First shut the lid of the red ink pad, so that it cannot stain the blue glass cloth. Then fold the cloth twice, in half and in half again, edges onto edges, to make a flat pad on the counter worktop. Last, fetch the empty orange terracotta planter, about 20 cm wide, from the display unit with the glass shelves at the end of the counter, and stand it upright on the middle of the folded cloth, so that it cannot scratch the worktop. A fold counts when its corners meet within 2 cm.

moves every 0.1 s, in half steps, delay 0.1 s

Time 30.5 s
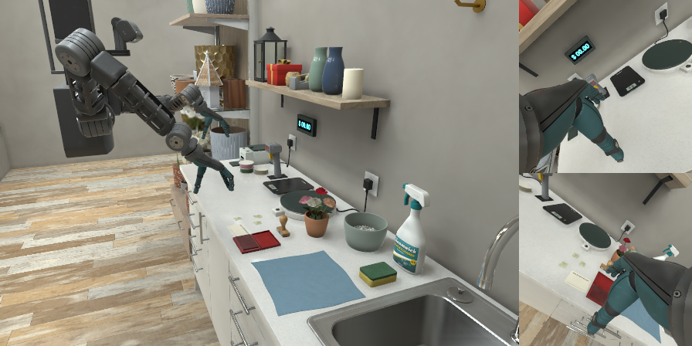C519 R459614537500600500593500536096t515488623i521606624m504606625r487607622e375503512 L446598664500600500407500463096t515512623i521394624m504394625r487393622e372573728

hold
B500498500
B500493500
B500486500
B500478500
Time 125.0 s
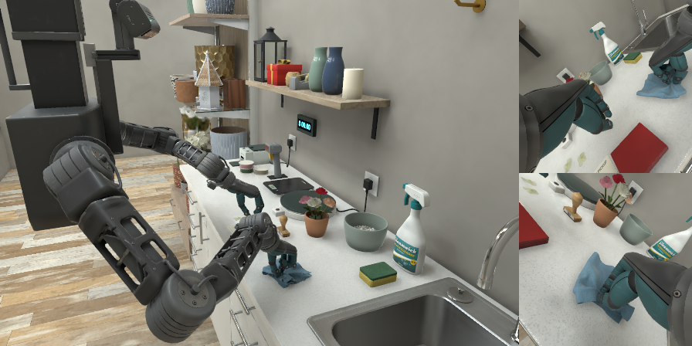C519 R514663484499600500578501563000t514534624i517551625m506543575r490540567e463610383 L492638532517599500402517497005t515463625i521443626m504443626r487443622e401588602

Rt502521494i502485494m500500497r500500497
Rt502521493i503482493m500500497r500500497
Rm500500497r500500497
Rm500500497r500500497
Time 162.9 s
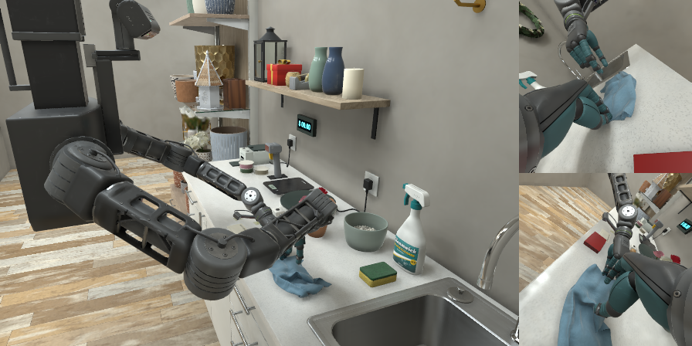C519 R524645480500600500467500594030t515516624i515578626m507544574r490541566e478593390 L516664509524593471441537572000t513452622i520447626m505448625r487453622e418600583

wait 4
R500502500
hold
R499502499
hold
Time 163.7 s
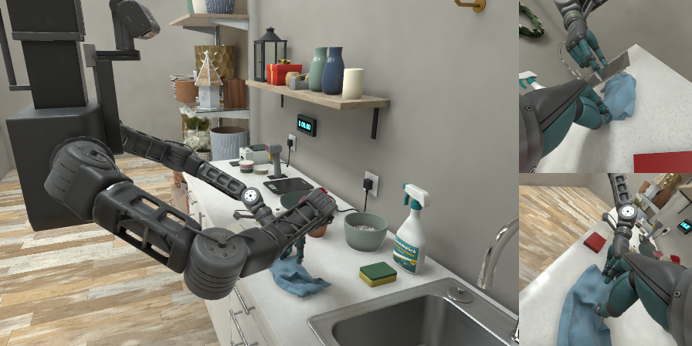C519 R524645480500600500467500594030t515516625i515578626m507544574r490541566e479593390 L516664509523593471441537572000t513452622i520447626m505448625r487453622e418600583

hold
R501502499500510500500t500495500i500505500
R506504497500520500500t500488500i500512500
R508504491500528500500
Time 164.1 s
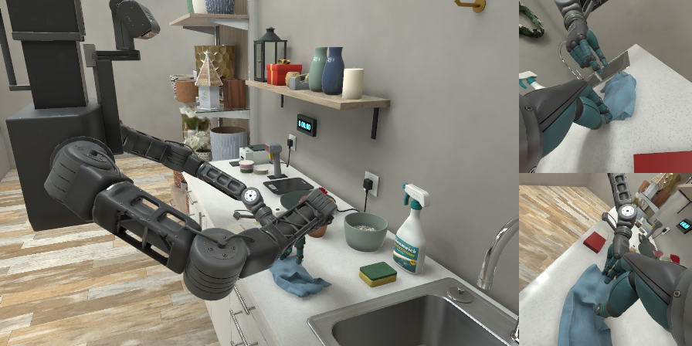C519 R524645480500600500469500595031t515515625i515579626m507544574r490541566e478593390 L516664509523593471441537572000t513452622i520447626m505448625r487453622e418600583

R509506490500534500500t500492500
R509508490500536500500
R509506490500536500500
R509506490500536500500e490490475
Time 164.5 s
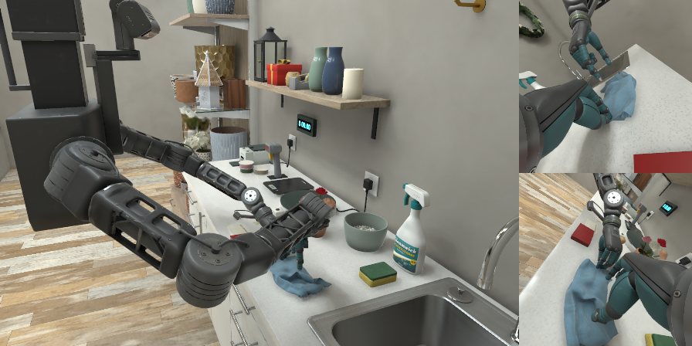C519 R526646478500600499492501600048t515504625i515589626m507544574r490541566e476593385 L516664509523593471441537572000t513451622i520447626m505448625r487453622e418600583

R509508490500538500500
R511506491500538500500
R509506490500536500500
R509506490500536500500
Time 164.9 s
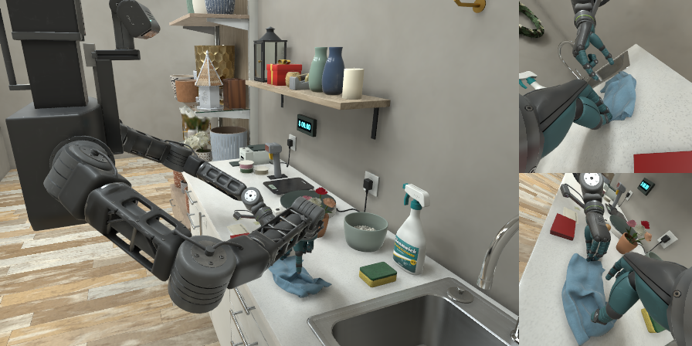C519 R528647475500600499520501598048t515503625i515589626m507544574r490541566e474591380 L516664509523593471441537572000t513451622i520447626m505448625r487453622e418599583

R509508490501538499500
R511506491501538499500
R511506491500536500500
R509506490501536501500
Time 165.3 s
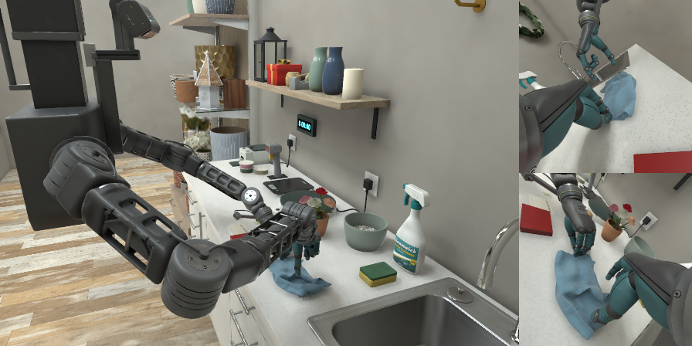C519 R531649473500600499546501589048t515503625i515589626m507544574r490541566e472591377 L516664509523593471441537572000t513451622i520447626m505448625r487453622e418599583

R509508490500538500500
R509506490500538500500
R510506492500538500500e500502500
R510508492500536500500
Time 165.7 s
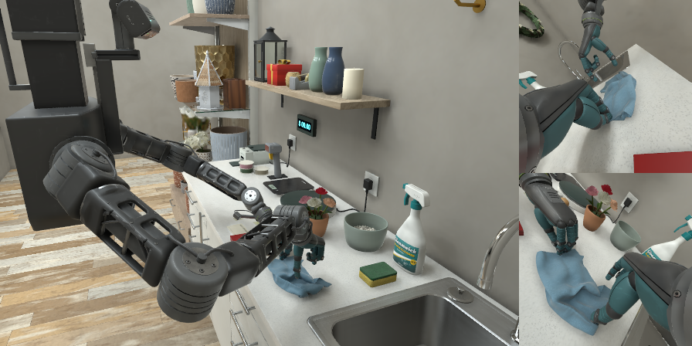C519 R533650471500600499568501573048t515503625i515589626m507544574r490541566e471592376 L516664509523593471441537572000t513451622i520447626m505448625r487453622e418599583

R511510491500534500500
R518528489500526500500
R525544485500516500500
R521552489500508500500
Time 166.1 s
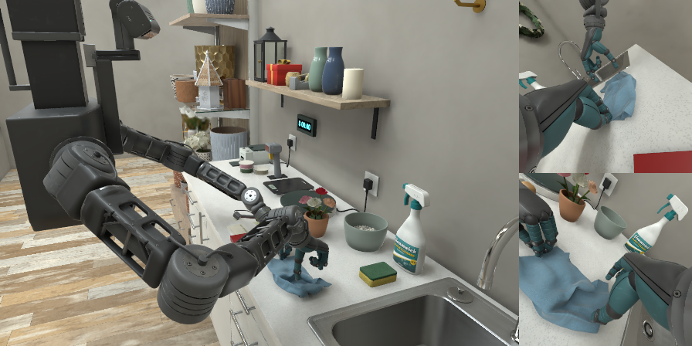C519 R536653469499600499583501555048t515503625i515589626m507544574r490541566e471594377 L516664509524593471441537572000t513451622i520447626m505448625r487453622e418599583

R508548494
R501528499500500500500
R500510500
hold
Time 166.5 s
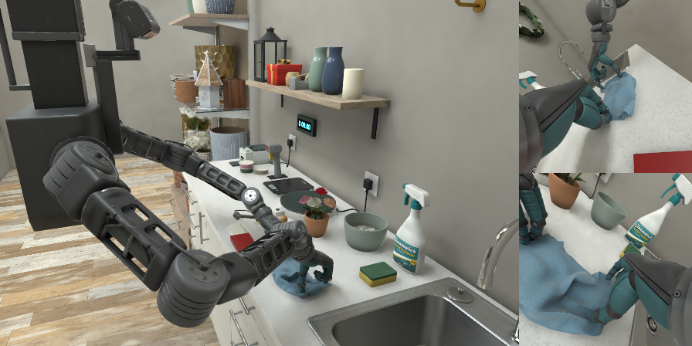C519 R538662467499600499585501552048t515503625i515589626m507544574r490541566e470597379 L516664509524593471441537572000t513451622i520447626m505448625r487453622e418599583

hold
hold
R497502500
R497504500
R500506500
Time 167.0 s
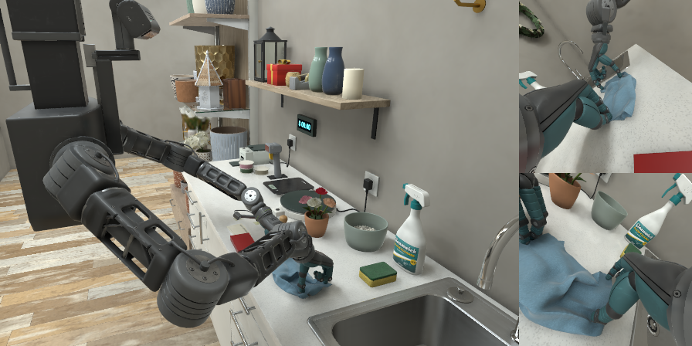C519 R538663467499600499585501552048t515503625i515589626m507544574r490541566e470597379 L516664509524593471441537572000t513451622i520447626m505448625r487453622e418599583

R500506500
R500506500
R499506499t500501500
hold
hold
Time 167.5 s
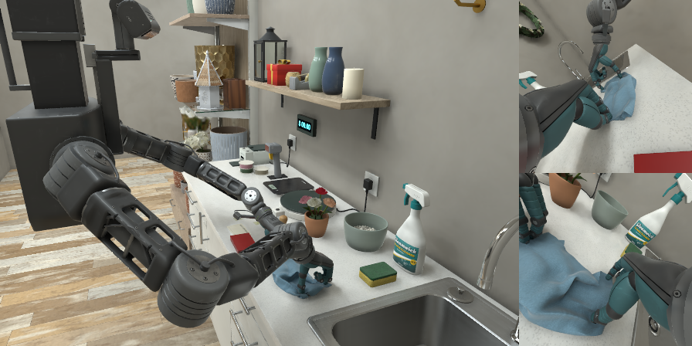C519 R538663468499600499585501552049t515503624i515589626m507544574r490541566e470598379 L516664509523593471441537572000t513451622i520447626m505448625r487453622e418599583

R499504499499500501500t500502500
hold
R500506497499502501500
R500506492499508501500t501502500
R499504483500514500500
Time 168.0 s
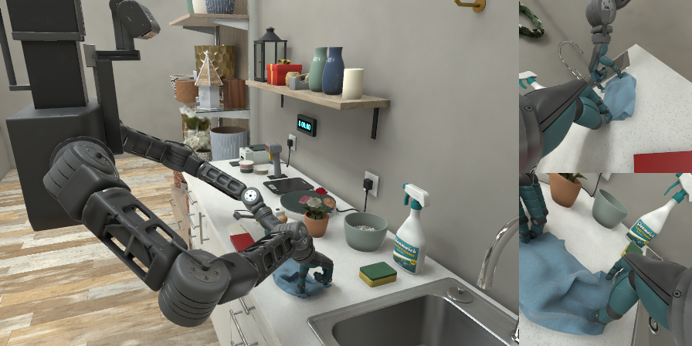C519 R538664467498600498585503552048t515503624i515590626m507544574r490541566e470598380 L516664509524593471441537572000t513451622i520447626m505448625r487453622e418599583

R497506476500520500500
R499506472500524500500
R499506472500526500500
R499506472500526500500t499499500
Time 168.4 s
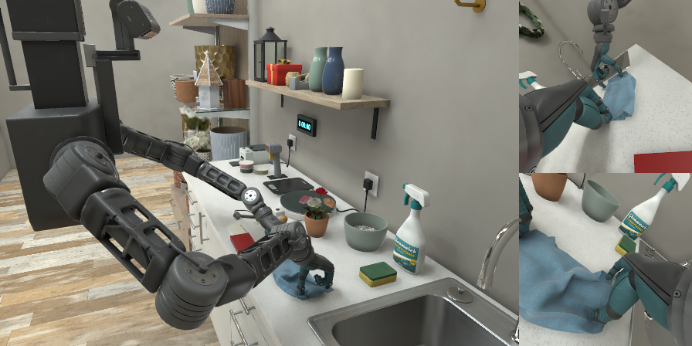C519 R538664464497600499592503540047t516505624i515590625m507544574r490541566e469598378 L516664509524593471441537572000t513451622i520447626m505448625r487453622e418600583

R497506473500524500500
R496506475500522500500
R497506476500522500500
R498506482499516499500
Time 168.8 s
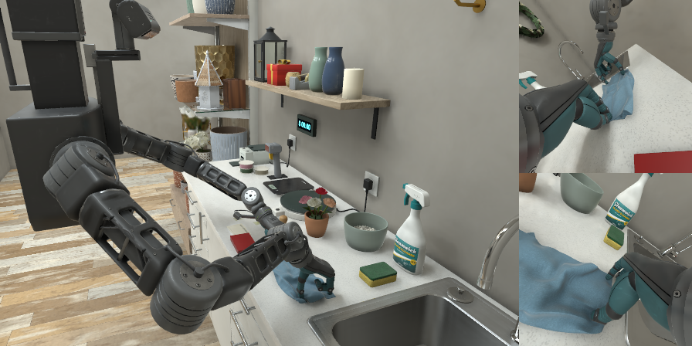C519 R538664459497600500597503524047t516505624i515590625m507544574r490541566e468599376 L516664509523593471441537572000t513451622i520447626m505448625r487453622e418600583

Rt498499500
R497506494
R498506496
Ri499500500
hold
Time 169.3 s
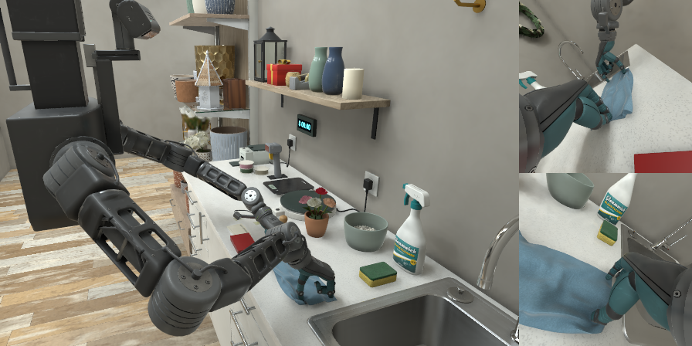C519 R538664457497600500599503517048t515503624i515590625m507544574r490541566e467599376 L516664509524593471441537572000t513451622i520447626m505448625r487453622e418600583

R497500497t499512500i500489500 L499492499503496503500t505479490i499516493m500506496r500498500
R497492497t500512500 L497470497506488505500t503497497i500503497m499495499r500493500
R499486499500500500500t500512500i501489500 L498460493507484507500t502520502i501488500m500485500r500483501
R503482500t500510500i500494500 L498470493505484507500t503522502i503484499m500482500r500480501
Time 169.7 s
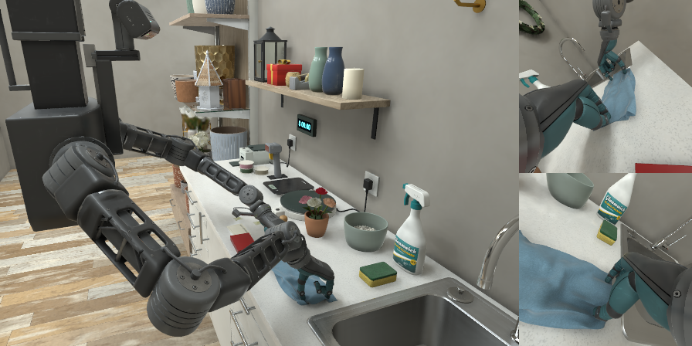C519 R537663456497600499599503517034t515513624i515580626m507544574r490541566e467599376 L515660509523594475437534570000t513452622i519445626m504445625r487448622e420594585

R501482499i500495500 L494484495502486507500t502522502i501487500m500485500r501486500
R499484499t500502500i500495500 L487490494502488507500t500513501i501490500m500493500r500492499e514456499
R499484501t500502500 L491488495502486507500t500507500r500495499e489508509
R494484500500498500500t501504499i501493499 L495492493503478508500e474550511
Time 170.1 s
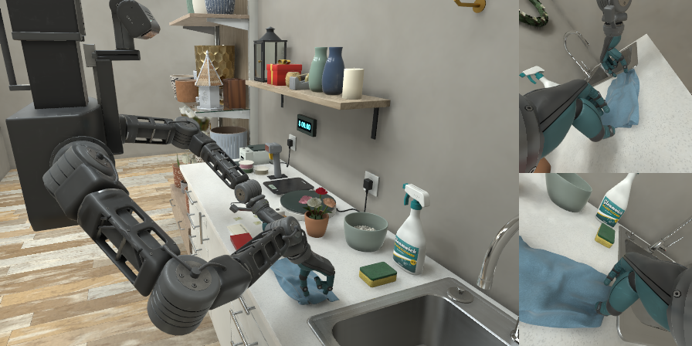C519 R538659456497600499599503517024t515520624i515574626m507544574r490541566e467597375 L514657508521596480429529564032t515476624i521430625m504428625r488431622e426576585

R489482501500496500500t501512498i501487498m500500497r500500497 L498490493503470508500e475562504
R486484501500492500500t500501500i499500500m500500501r500500501 L497492492502464510500r500499500e477560498
R485490502500490500500i499505501r500500501 L495492490502462510500e488548489
R485494502500488500500m500500502 L494494489503464511500
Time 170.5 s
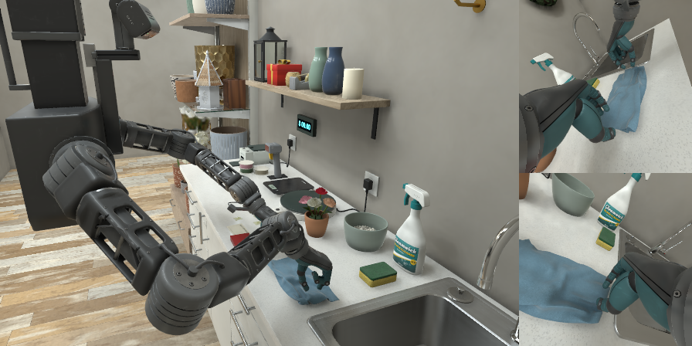C519 R535656457497600499598503521015t515526624i515567625m507544573r490540565e467596373 L513655507518597486414522547035t515478624i521428626m504428625r487428622e422588586

R483496501501488499500 L494494486503466511500
R482498500501488499500t500499500 L494496486502466510500
R480498501500488500500 L491496483502464510500
R480498501499488499500 L491494486503464511500
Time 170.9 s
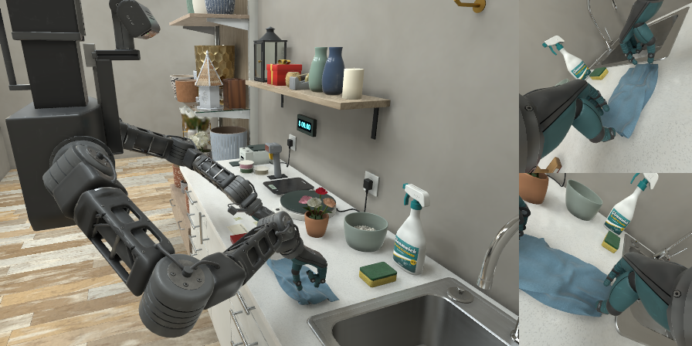C519 R531655457498600500596502529021t515522624i515572626m507544574r490541566e465594370 L511654504513599492404515523035t515478624i521428626m504428625r487428622e422594583

R480496504500488497500 L492494485503466511500
R480498501501488499500 L492494485505466510500
R480498501500488500500 L491498486503466511500
R480498501500488500500 L492496488502466510500e521502465
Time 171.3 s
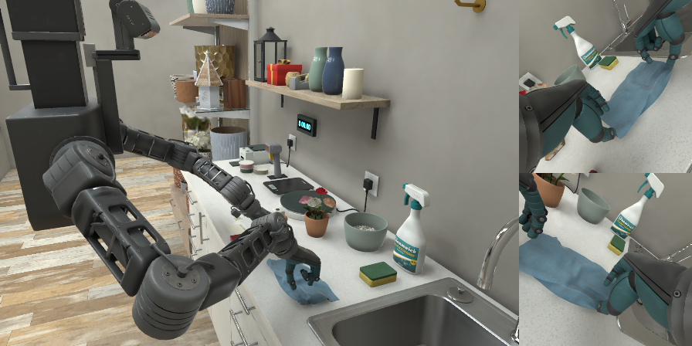C519 R527654457499600499593501538021t515522624i515572626m507544574r490541566e464593368 L509652501507600497400507498035t515478624i521428626m504428625r487428622e425597576

R482498502500488500500 L494496489502468510500e521500465
R486498501500490500500 L494496489503474508500e518500468
R490498499500494500500 L495498490502482507500e514500475
R493500502500496500500 L498500496502490504500
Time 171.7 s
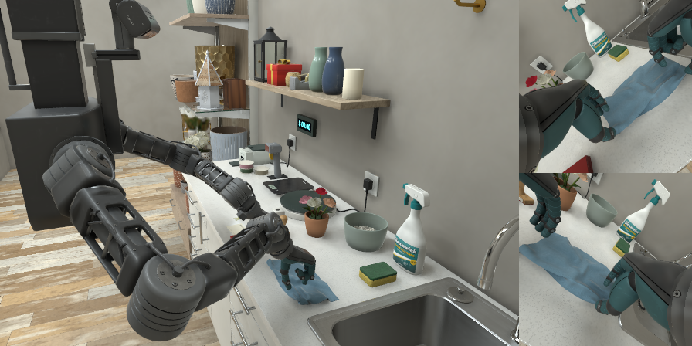C519 R524654457499600499589501545021t515522624i515572626m507544574r490541566e463591366 L507652499500600499403500476035t515478624i521428626m504428625r487428622e429597569

L500500500501496501500
hold
hold
R502512507501500499500 L505516494
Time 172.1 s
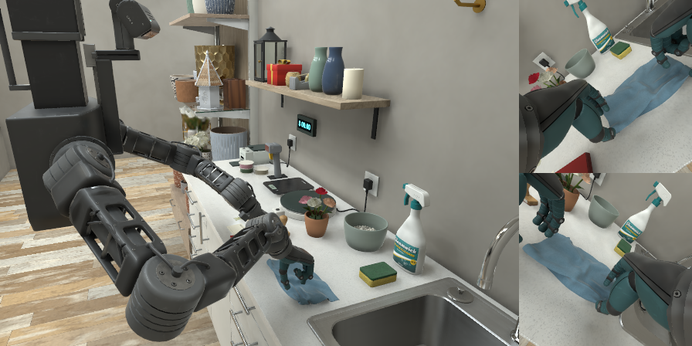C519 R523654458499600499589501546021t515522624i515572626m507544574r490541566e462591365 L507652499499600500404499473035t515478624i521428626m504428625r487428622e430597567

R502524515 L509532487
R502534513503500500500 L507542490
R502536504 L503544497500500497500
R500532500 L501536499
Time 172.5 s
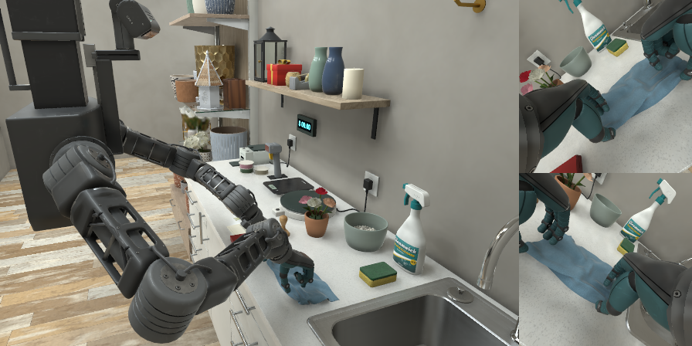C519 R524659460500600501589500546021t515522624i515572626m507544574r490541566e463594367 L509658497499600500404499473035t515478624i521428626m504428625r487428622e430599564

R499522501 L499524499
R500510500 L500510500
hold
hold
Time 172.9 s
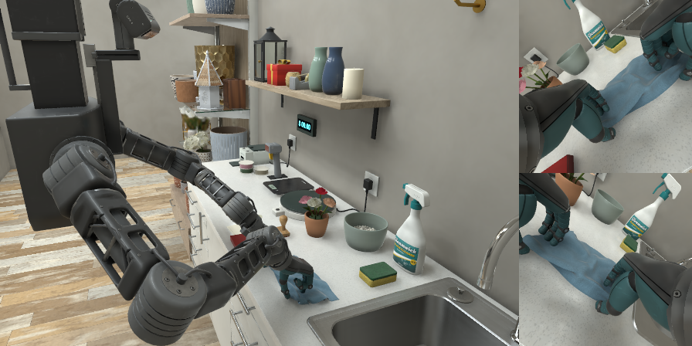C519 R524663460500600501589500546021t515522624i515572626m507544574r490541566e462596368 L509663497501600500404501473035t515478624i521428626m504428625r487428622e429602563

L500500500
Rt500505500i500494499 Lt500495500i500505500m500505500r500505500
hold
Ri500494500 Li500506500m500505500r500505500
Rt500504500i500496500 Lt500496500i500506500m500505500r500505500
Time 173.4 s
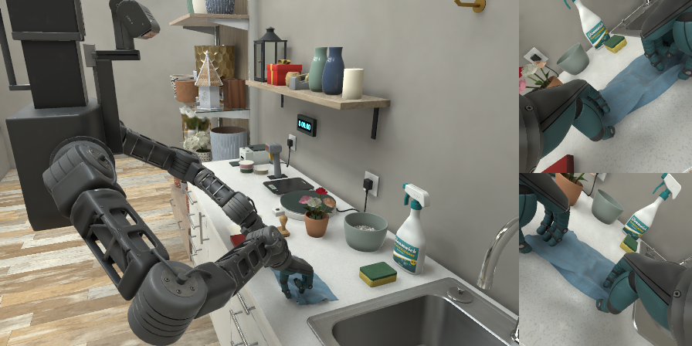C519 R524663460500600501589500546014t515526624i515567625m507544574r490541566e462596368 L509663497501600500404500473027t515474624i521432626m504433625r487432622e429602563

Ri500496500 Li500506500m500505500r500505500
Rt500503500i500495500 Lt500496500i500506500m500505500r500505500
Rt500504500 Lt500496500i500506500m500505500r500505500
Rt500504500i501496500 Lt500496500i500506500m500505500r500505500
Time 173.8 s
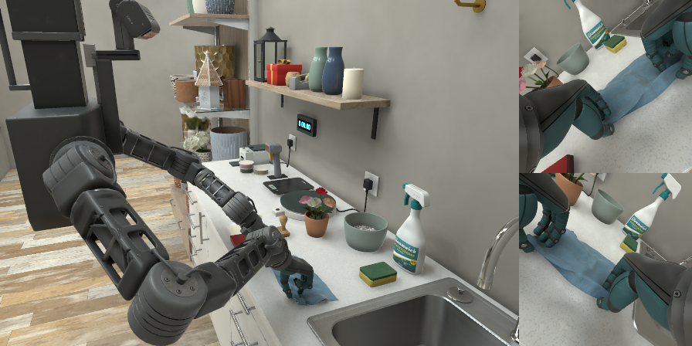C519 R524663460500600501589500546009t515529624i515562625m507544574r490541566e462596368 L509663497501600500404501473017t515471624i521439626m504438625r487438622e429602563

Rt500504500i501495500 Lt500496500i500506500m500505500r500505500
Rt500504500i501495500 Lt500496500i500506500m500505500r500505500
Rt500504500i500495500 Lt500496500i500506499m500505500r500505500
Rt500504500i500495500 Lt500495500i500507499m500505500r500505500
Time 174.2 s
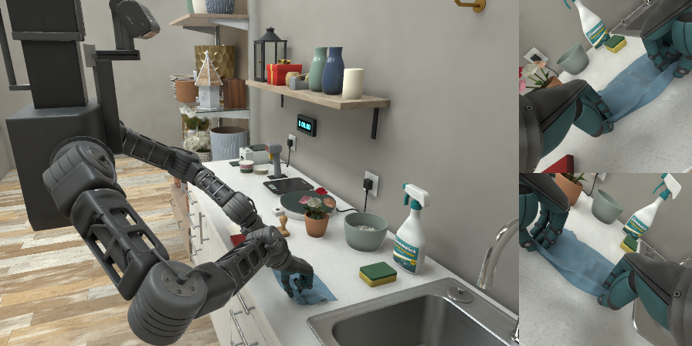C519 R524663460500600501589500546001t515534624i516557626m507544574r490541566e462596368 L509663497501600500404501473006t515466624i521446626m504444625r487444622e429602563

Rt500505500i501494500 Lt500495500i500506499m500505500r500505500
Rt500506500i501493499 Lt500494500m500506500r500505500
Rt500506500i501492498 Lt500492499m500506499r500505500
Rt500507499i501493498 Lt500491499
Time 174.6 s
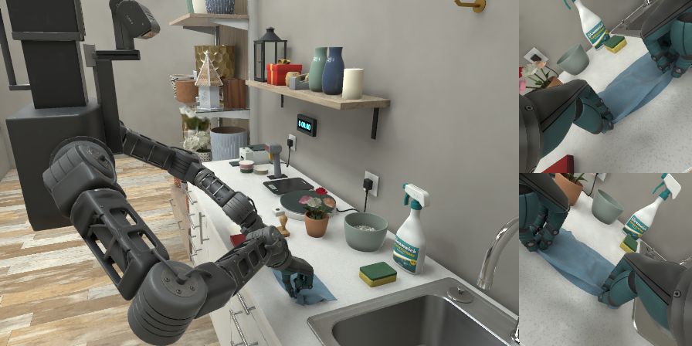C519 R524663460500600501589500546000t515537625i516553626m507544574r490541566e462596368 L509663497501600500404501473000t516464626i522450626m504450626r487450622e429602563

Rt500509499 Lt500492498i499504499
Rt500507498 Lt500485495i499508497m500504498
Rt501514495i502487495m500500498r500500498 Lt501479492i498512495m501507497
Rt501520492i503480492m500500497r500500497 Lt502477491i498512495m501507496
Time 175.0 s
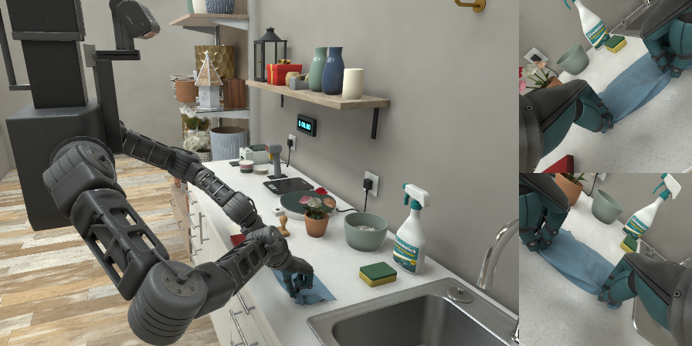C519 R524663460500600501589500546000t515538626i516554626m507544574r490541566e462596368 L509663497501600500404501473000t515463626i521451625m504451626r487453622e429602563

Rt502522491i504479491m500500497
Rm500500497r500500497
Rm500500497r500500497 Li500512495
Rm500500497
Rm500500497r500500497
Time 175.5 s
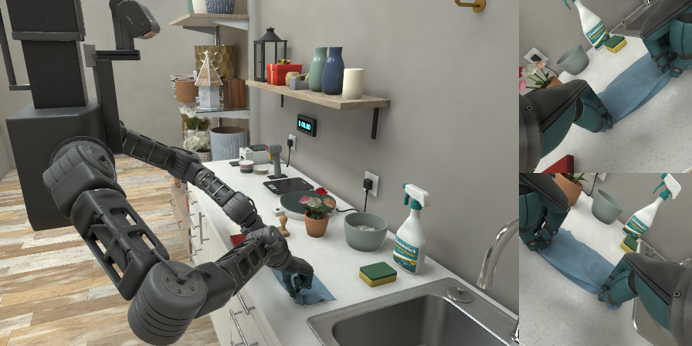C519 R524663460500600501589500546000t515539625i516553626m507544570r490541562e462596368 L509663497501600500404501473000t515463626i520451625m504452626r487453622e429602563

R501498499m500500497 L500498500
R504480501500500497500m500500497r500501497 L504480501501500499500
R510460504501500496500m500500497 L512460505501500496500t502478492e509478508
R519440506503500494500m500500497r500501498 L519440509503500494500
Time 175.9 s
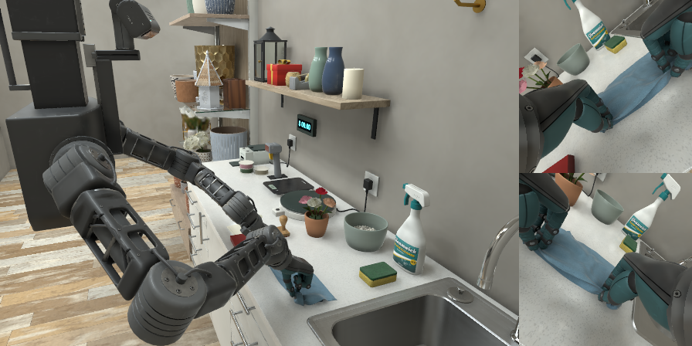C519 R524662460501600501589499546000t515539625i516553626m507544566r490541558e462595368 L509661497501600500404501473000t515462625i521450626m504452626r487453622e429601563

R526428510502500491500m500501498r500501498 L525428512503500494500
R529426510502500491500e514478502 L529426513502500491500
R532426513504500493500m500501499r500501499e516478503 L533426514502500491500
R535428512504500493500e516482506 L535426515502500491500
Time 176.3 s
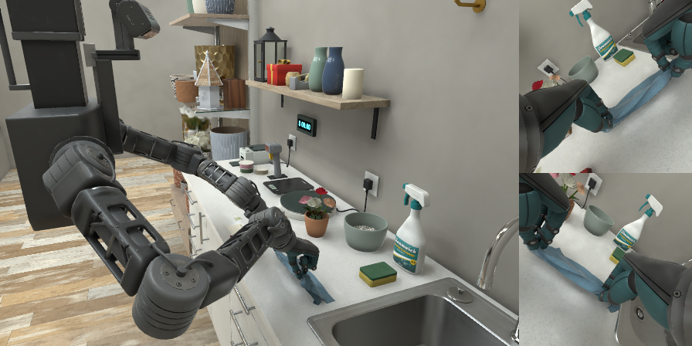C519 R529647462506600503589493546000t515539625i516553626m507545563r490542556e464591368 L514647499506600502404506473000t515462625i521450626m504452626r487453622e432595565

R539428514504500493500 L536428517502500491500
R540432515504500493500 L538432518502500491500
R542434516505500491500 L542434519502500491500e514462499
R546442518505500491500 L546440520502500491500
